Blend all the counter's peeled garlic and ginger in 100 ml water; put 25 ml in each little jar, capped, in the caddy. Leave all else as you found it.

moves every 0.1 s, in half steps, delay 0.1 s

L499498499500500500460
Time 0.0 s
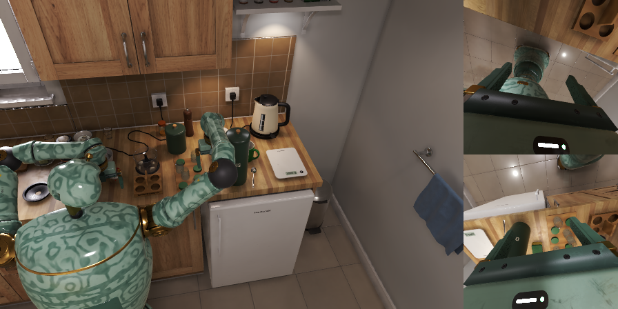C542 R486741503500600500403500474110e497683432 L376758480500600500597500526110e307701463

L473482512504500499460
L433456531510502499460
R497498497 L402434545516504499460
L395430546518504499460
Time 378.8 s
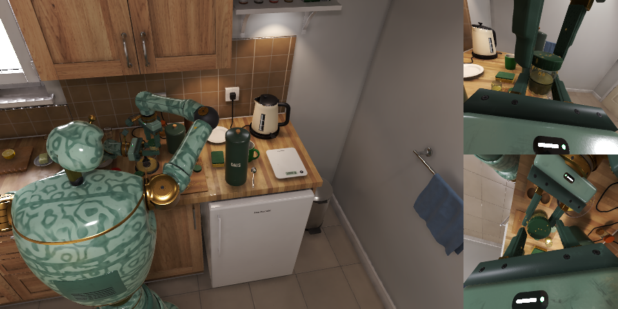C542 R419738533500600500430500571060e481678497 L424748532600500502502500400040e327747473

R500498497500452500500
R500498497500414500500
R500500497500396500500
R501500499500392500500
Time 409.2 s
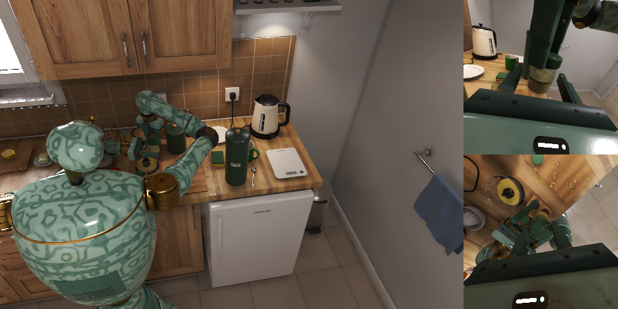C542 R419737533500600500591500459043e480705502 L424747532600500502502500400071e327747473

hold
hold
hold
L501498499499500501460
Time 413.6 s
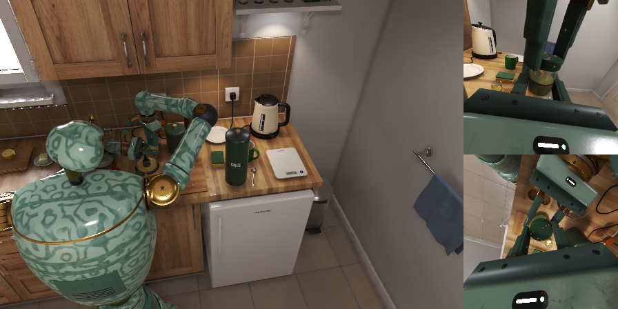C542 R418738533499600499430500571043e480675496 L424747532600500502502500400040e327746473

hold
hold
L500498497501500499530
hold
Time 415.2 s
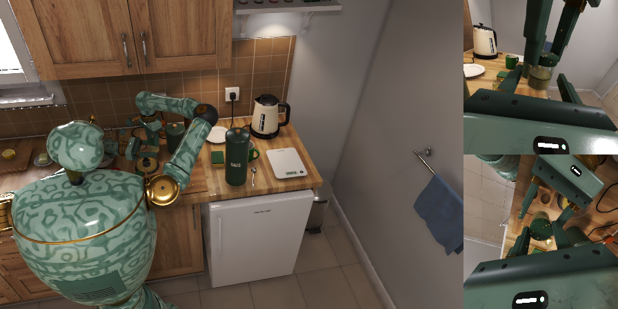C542 R419738533500600500429500570043e480675496 L416747532600500502502500400070e320747472

R494532503500426503500 L398460495500500500500
R497544503500406506500 L405448494
R497544503500400506500 L410442493
R496544501503400506500 L408440491
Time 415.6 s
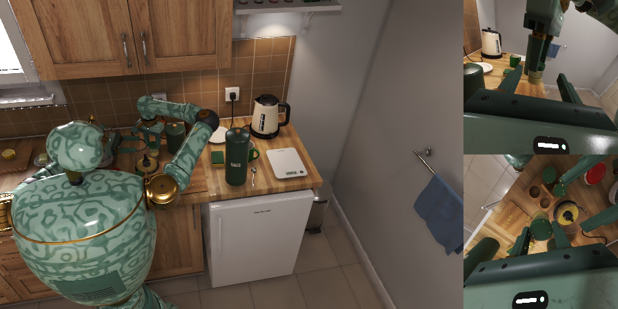C542 R418746534497600498402497517043e482685499 L396738531600500502502500400070e304745469

R494542503504402504500 L411444491
R494542503506402506500 L441460493
R497542503504402507500 L477482497
R499544504504400507500
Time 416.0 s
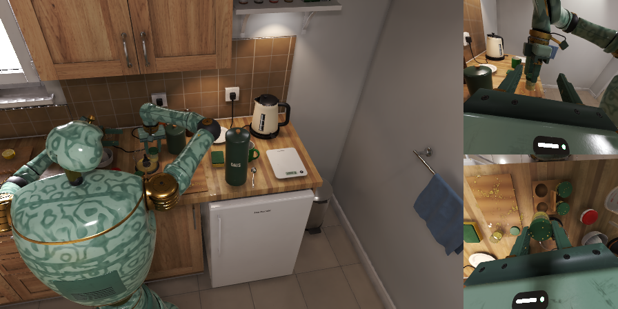C542 R417755535493600497415493448043e483697501 L383730530600500502502500400070e295742467

R499544504507402507500
R494544503510400507500
R493542501510400507500
R496542501510402507500
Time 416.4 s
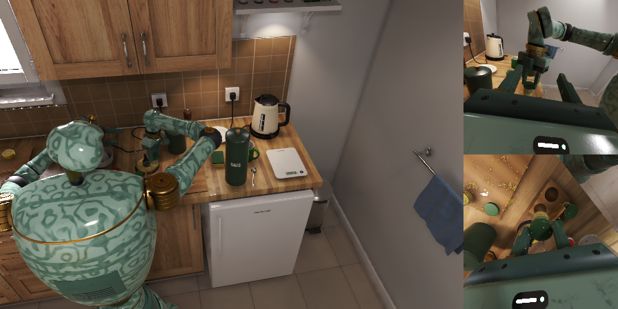C542 R416765536490599496470494405043e483707501 L383730530600500502502500400070e295742467

R497546503510404507500
R499560501510420507500
R497572500508440506500
R499554499506466503500
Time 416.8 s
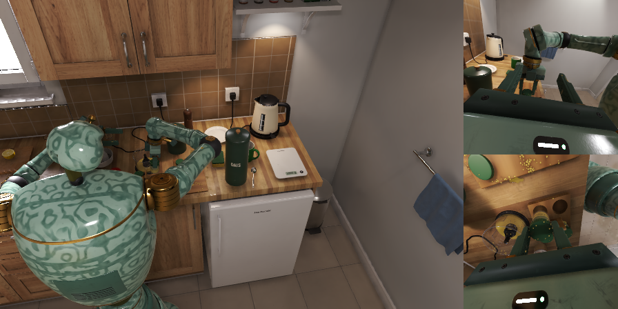C542 R415777536487599495527499404043e483718500 L383730530600500502502500400070e295742467

hold
hold
hold
hold
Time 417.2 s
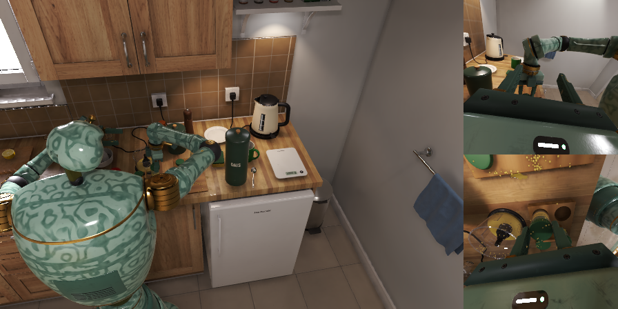C542 R415780536487599496532500405043e483720499 L383730530600500502502500400070e295742467

hold
hold
R494510497499500501500
R489522497
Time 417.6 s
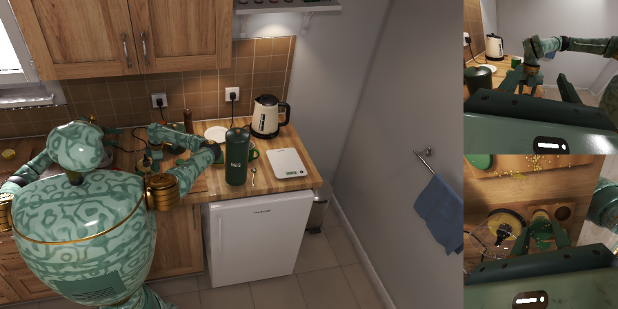C542 R415781536487599495532500405043e483720499 L384730530600500502502500400070e295742467

R490526498
R496520499
R501510499501500499500
R501504499503500494500
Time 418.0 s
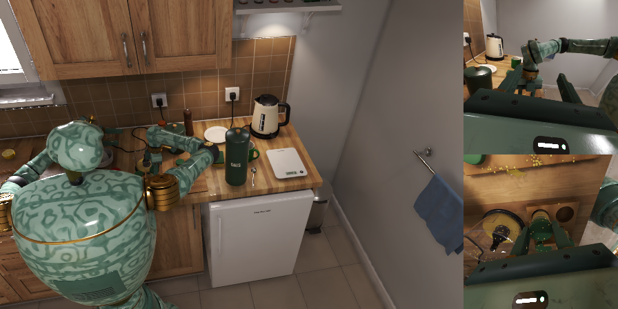C542 R414785536487599495532500405043e481723499 L383730530600500502502500400070e295742467

R496504499504500487500
R492508497506500483500
R492516497505500485500
R494522497504500490500
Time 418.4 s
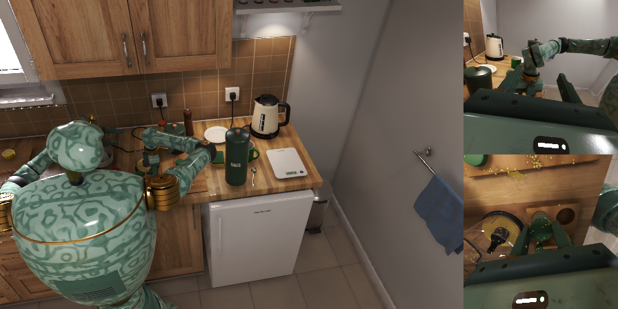C542 R413787536497600499532500405043e477722501 L383730530600500502502500400070e295742467

R499516496
R501504499501500499500
hold
hold
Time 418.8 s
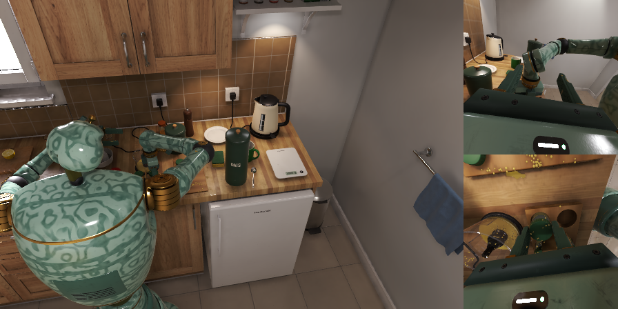C542 R413789536499600500532500405043e476723502 L384730530600500502502500400070e295742467

hold
hold
hold
hold
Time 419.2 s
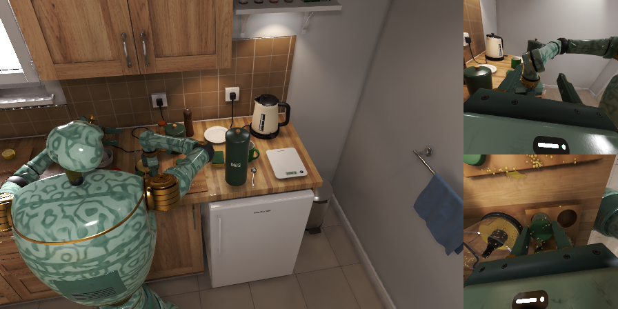C542 R413789536499600500532500405043e476723502 L384730530600500502502500400070e295742467

hold
hold
hold
hold
